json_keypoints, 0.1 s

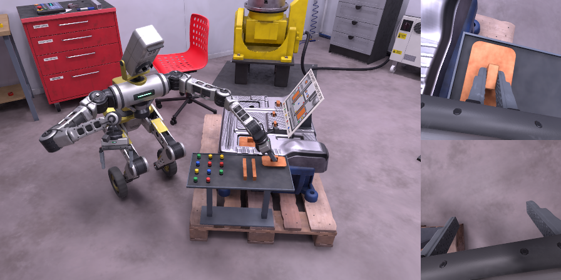R 388 -282 613, 39 -23 -89, -50 -87 0, 110. L 670 415 518, 35 43 -83, 78 -63 0, 16. Base. Camera 1522 -571 1505, -67 47 -57, 58 82 -1
{"right": {"points": [341.5, -255.2, 720.2, 420.6, -226.2, 612.8, 355.8, -338.8, 613.3]}, "left": {"points": [628.0, 363.5, 618.3, 683.6, 404.1, 518.3, 655.6, 426.6, 518.3]}, "base": [0.0, 0.0, 0.000]}

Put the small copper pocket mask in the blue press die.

{"right": {"points": [341.2, -255.3, 720.3, 420.5, -226.3, 613.1, 355.6, -338.9, 613.4]}, "left": {"points": [627.6, 362.4, 645.0, 677.9, 407.6, 545.3, 661.2, 421.0, 545.3]}}
